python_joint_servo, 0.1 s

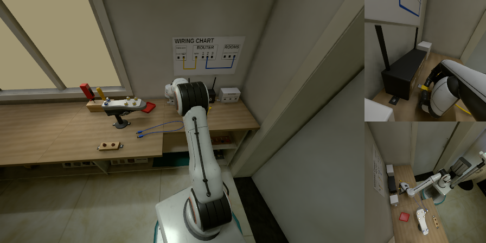R joints 10 37 85 -79 72 123, 718 -309 806, 34 -28 -90, -40 -91 13, 0, tips 25 51 154, 26 81 155, 9 63 89, -14 61 79, -31 59 72. Torso joints 355. Base. Camera 16 121 1424, 64 -30 -71, -42 -91 0
arm.servo_j([0.181, 0.653, 1.480, -1.375, 1.251, 2.143])
arm.gripper.move(0.000)
arm.move_thumb(0.025, 0.051, 0.154)
arm.move_index(0.026, 0.081, 0.155)
arm.move_middle(0.009, 0.063, 0.089)
arm.move_ring(-0.014, 0.061, 0.079)
arm.move_little(-0.031, 0.059, 0.072)
torso.move(0.355)
base.move(0.000, 0.000, 0.000)

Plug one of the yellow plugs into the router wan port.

arm.servo_j([0.184, 0.668, 1.440, -1.355, 1.278, 2.067])
arm.move_thumb(0.027, 0.069, 0.145)
arm.move_index(0.028, 0.067, 0.149)
arm.move_middle(0.009, 0.064, 0.089)
